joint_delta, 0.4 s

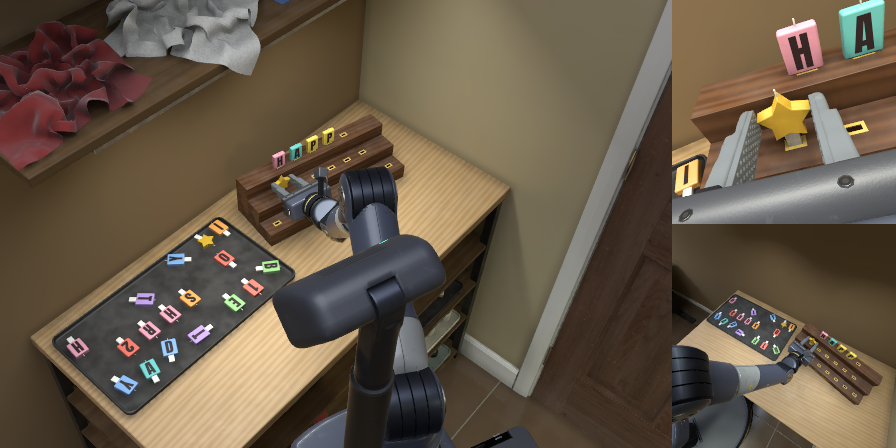R joints 13 68 73 -38 -42 -156, 775 -74 117, 95 20 -25, 21 -98 0, 40. Torso joints 536. Base. Camera -463 421 1461, 59 -31 -74, -42 -91 4

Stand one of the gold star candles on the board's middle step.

R500507497503497496496
